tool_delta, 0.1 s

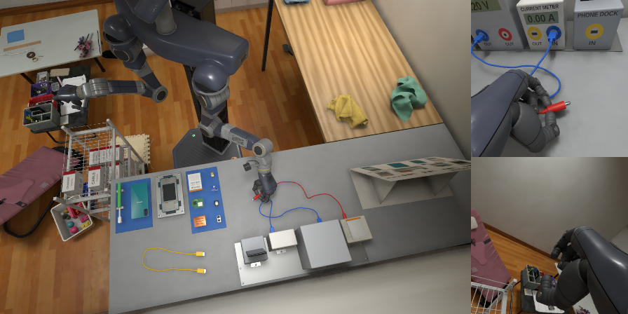R -767 970 698, -50 86 3, -86 -50 6, 17, tips 17 25 106, 17 69 108, 7 43 74, -10 40 66, -21 39 60. L 86 1142 324, -35 89 -28, -63 0 78, 0, tips 18 -35 106, 19 -56 108, 7 -44 64, -10 -41 57, -22 -41 52. Base. Camera 1157, -1 91 41, 100 1 0

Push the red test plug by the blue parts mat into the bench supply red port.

R500500500500500500501t500500501i500500500m500500500r500500499l500500500 L509494474503500493500t501493497i501508496m500499499r499500499l500500499 B500500500
